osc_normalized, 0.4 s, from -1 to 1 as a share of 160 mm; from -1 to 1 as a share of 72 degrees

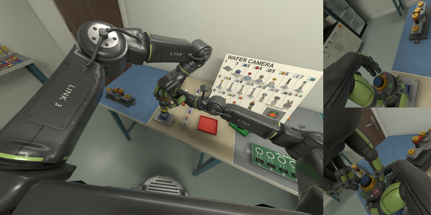R 466 21 149, -20 90 -39, 98 22 0, 35, tips 15 13 125, 14 81 125, 6 45 64, -11 43 57, -22 41 52. L 466 24 186, -2 3 -100, 38 -92 -3, 45, tips 15 -17 124, 24 -76 125, 6 -76 125, -10 -40 66, -21 -39 60. Base. Head 6 50. Camera 101 6 545, 63 6 -77, 10 -99 0

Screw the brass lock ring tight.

[-0.001, 0.000, 0.000, 0.000, 0.000, 0.000, 0.59, 0.000, 0.000, 0.000, 0.000, 0.000, 0.000, 0.000, 0.000, 0.000, 0.000, 0.000, 0.000, 0.000, 0.000, 0.000, -0.005, 0.003, -0.001, 0.004, -0.007, 0.362, 0.08, 0.000, 0.000, 0.000, 0.000, 0.000, 0.000, 0.000, 0.000, 0.000, 0.000, 0.000, 0.000, 0.000, 0.000, 0.000, 0.000, 0.000, 0.000, 0.000, 0.000]
